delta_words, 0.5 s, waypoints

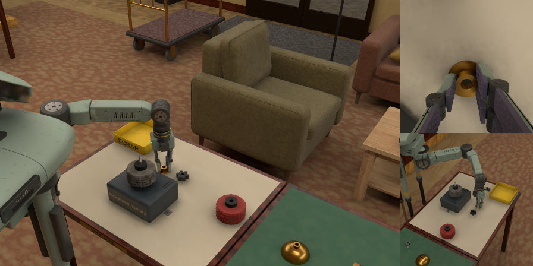R -134 1023 1315, 0 100 0, 96 0 28, 24. Base. Camera 1047, 0 55 83, 100 -1 0

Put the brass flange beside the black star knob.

R down 1 open 32 B500500500
